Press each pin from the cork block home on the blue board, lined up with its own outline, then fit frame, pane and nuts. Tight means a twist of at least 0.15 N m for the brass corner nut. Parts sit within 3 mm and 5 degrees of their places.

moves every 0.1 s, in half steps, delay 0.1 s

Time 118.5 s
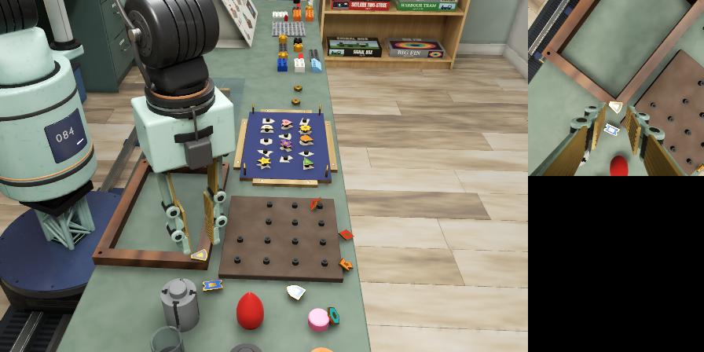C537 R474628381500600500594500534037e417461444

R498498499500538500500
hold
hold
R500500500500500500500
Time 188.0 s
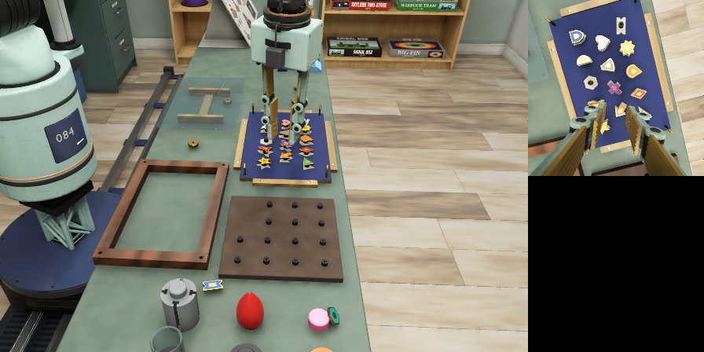C537 R514627455499600502586502449038e441456485

R521502368494544498500
R521502368494544500500
R523502367496546500500
R522504366496546499500
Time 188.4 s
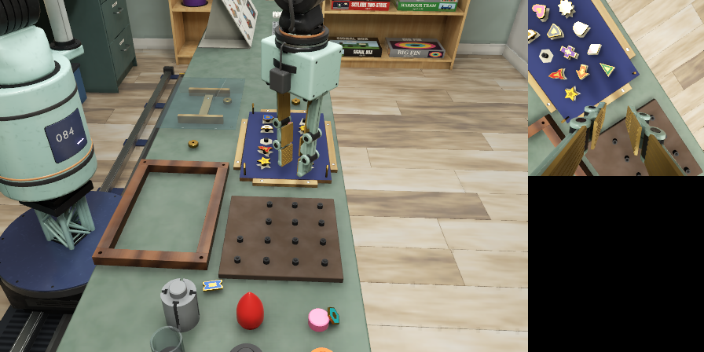C537 R519627426499600502564502423038e442464469

R521502368494544498500
R521502368494544498500
R521504368494544498500
R521504368494540498500
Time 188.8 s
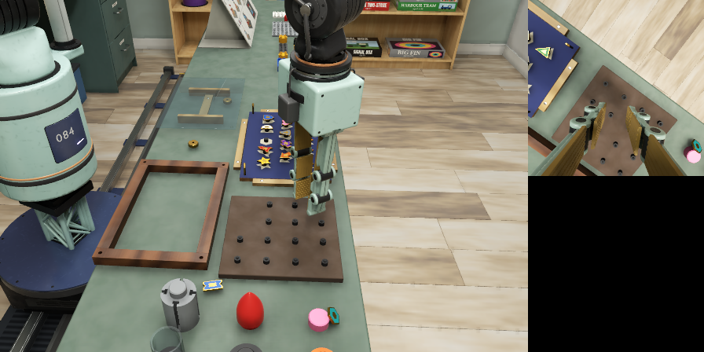C537 R523627398500600502535502406038e444476453

R523504369494538498500
R523504367496536499500
R523504369496534499500
R521508379494528498500
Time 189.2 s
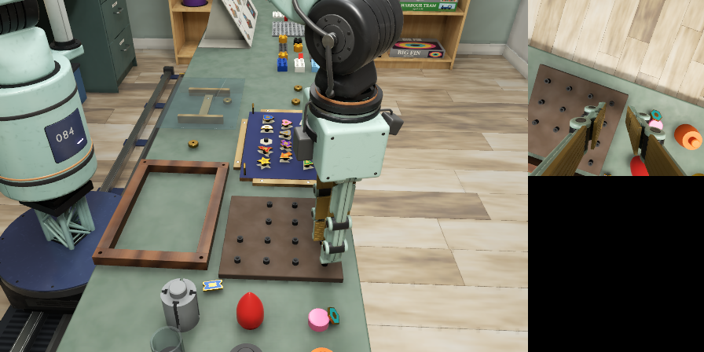C537 R528627369499600502508503400038e447493437

R518514397494522498500
R512524434494512498500
R507528466494506498500
R504518489
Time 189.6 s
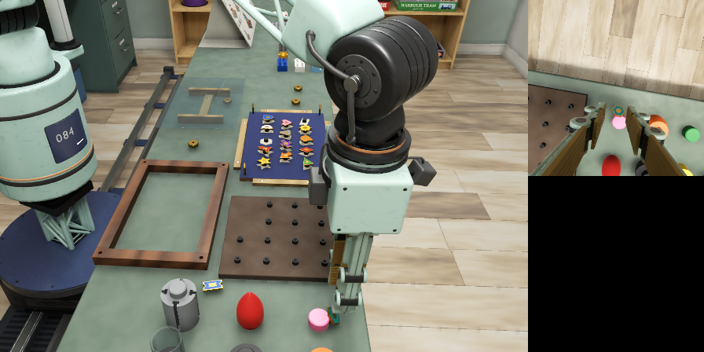C537 R530630354500600502497502400038e448507428

hold
hold
hold
R500516500499506502500
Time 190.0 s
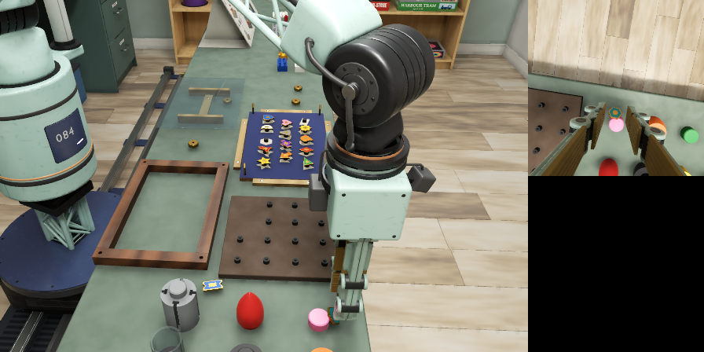C537 R530632353501600500497500400038e449506429

R500530500499510502500
R500538500500510500500
R500530500498506499500
R501524498
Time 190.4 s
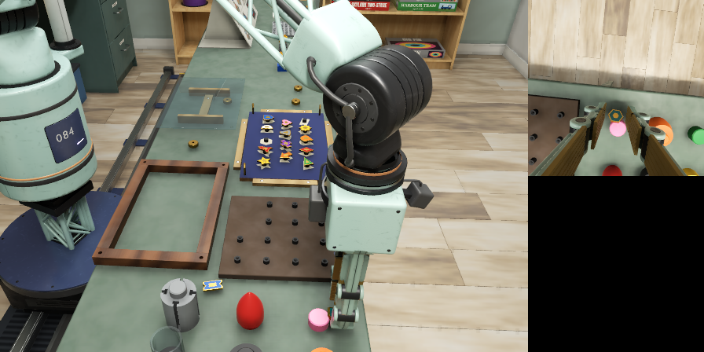C537 R530638353500600500491500400038e450510428

R500520500500502500500
hold
R500504500
hold
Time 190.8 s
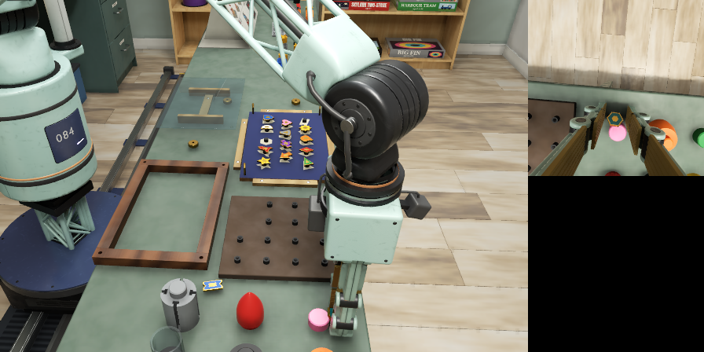C537 R530641353500600500490500401038e450511428

R500500500500500500487
hold
R500500500
hold
hold
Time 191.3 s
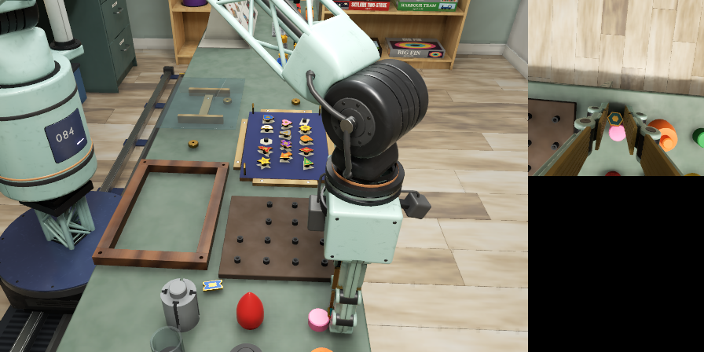C537 R530641353500600500490500401028e450511428

hold
R502496501500500500495
R502490501
R503480499
R504468500
R504466500
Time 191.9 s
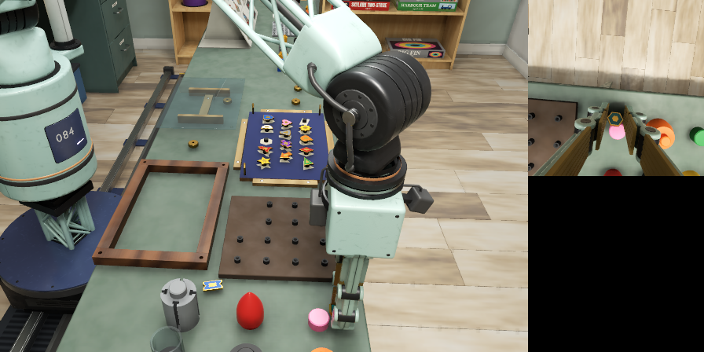C537 R531637353500600500490500401028e450509428

R502470501
R500482500
R500492500
hold
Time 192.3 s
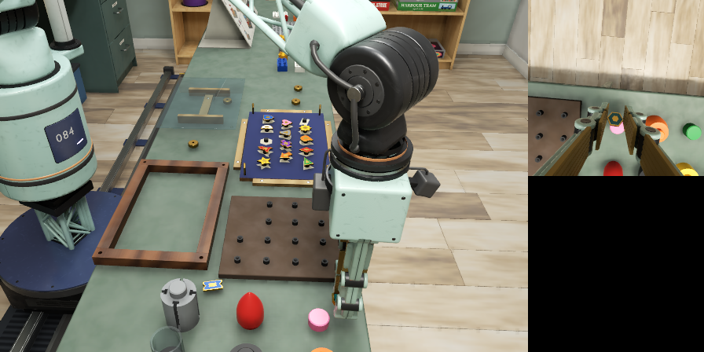C537 R531632353500600500490500401028e449508429

hold
hold
R496482505
R488466514
